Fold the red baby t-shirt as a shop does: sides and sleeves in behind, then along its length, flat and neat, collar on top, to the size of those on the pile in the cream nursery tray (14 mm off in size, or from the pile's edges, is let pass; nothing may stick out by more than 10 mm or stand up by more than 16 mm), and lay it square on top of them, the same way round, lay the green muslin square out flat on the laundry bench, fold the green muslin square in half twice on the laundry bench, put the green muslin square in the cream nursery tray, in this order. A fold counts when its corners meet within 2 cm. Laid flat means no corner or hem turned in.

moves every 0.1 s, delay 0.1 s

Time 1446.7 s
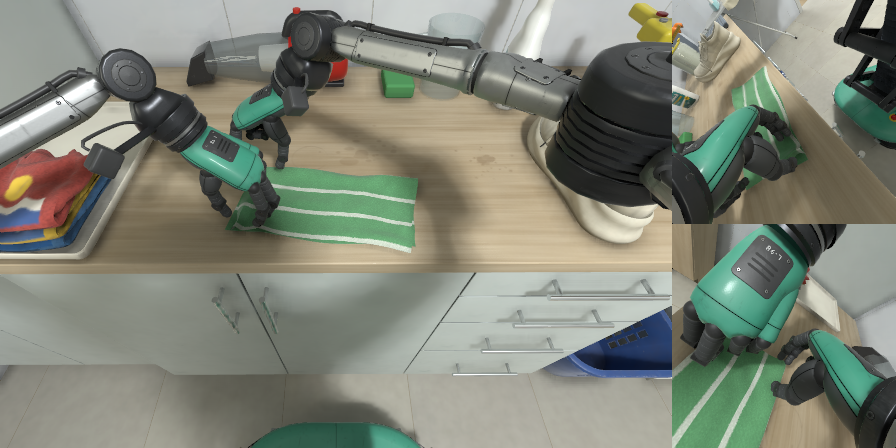C553 R468593358499600498401500511035t514522624i523572625m506572625r490540566l478539560e556537304 L463596331490599503401490511034t515478625i524429625m507429626r490460566l479461559e389554274 E500546

R500502499 L500501499500500498500
R500504500 L499502500500499497500
R500504500500500499500 L499503500500499497500
R500505500 L499503500499500497500
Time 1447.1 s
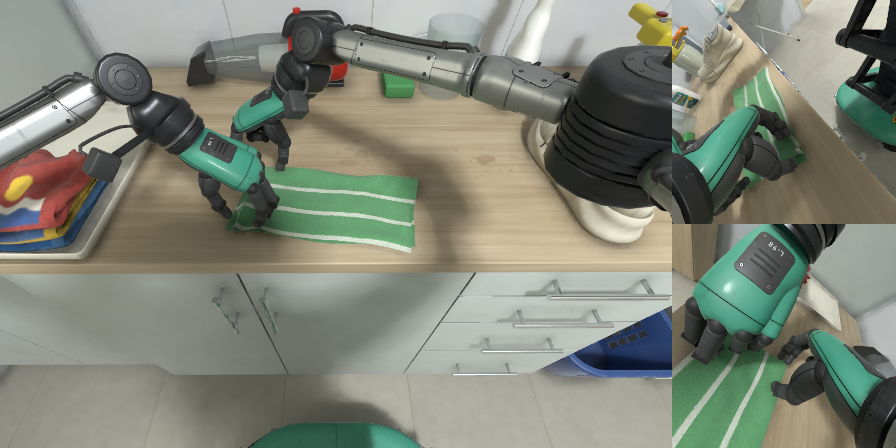C553 R468594358500600498401500511035t514522624i523572625m506572625r490540566l478539560e556538304 L462596331493600503401493510034t515478625i524429625m507429626r490460566l479461559e389554273 E500546

R500505500 L499503500499500497500
R500505500 L500503500500499496500
R500505500 L500503500500499496500
R500505499 L499503499500500497500
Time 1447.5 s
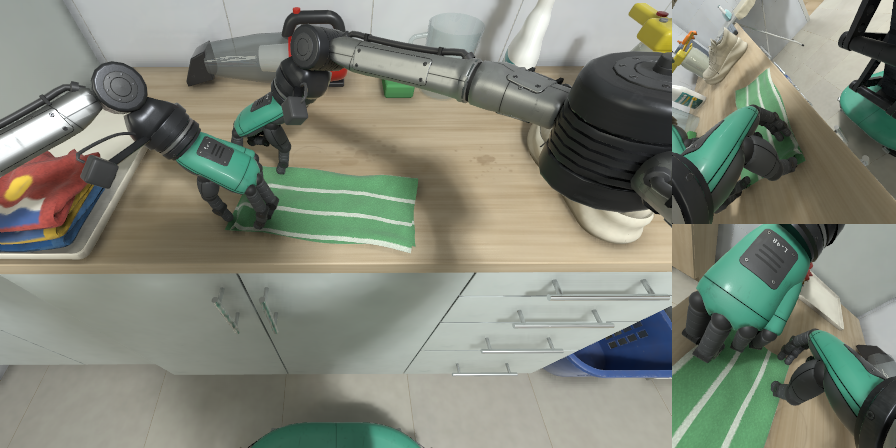C553 R468596358500600498401500511035t514522624i523572625m506572625r490540566l478539560e555539304 L462598331498600502400498510034t515478625i524429625m507429626r490460566l479461559e388555272 E500546

R500504499 L499503500500500497500
R500503500 L499502500
R500503500 L499502500499499498500
R500502500
